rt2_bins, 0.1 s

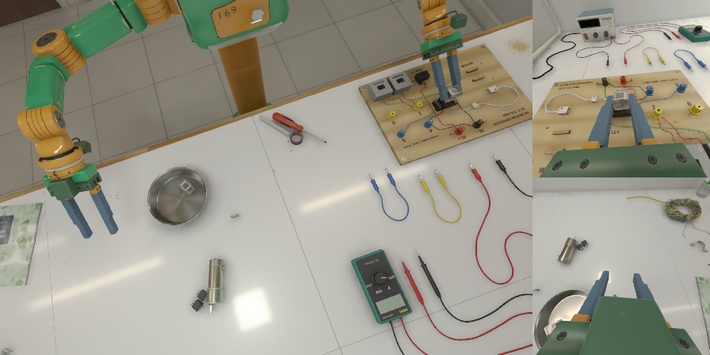R 490 -431 139, 66 -12 -74, -20 -98 -2, 44. L 421 437 45, 86 -1 -51, -1 -100 0, 26. Camera 720 -94 724, -35 3 -94, 32 94 -9

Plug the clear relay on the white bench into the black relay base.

0 128 128 128 128 128 128 113 128 128 128 128 128 128 255
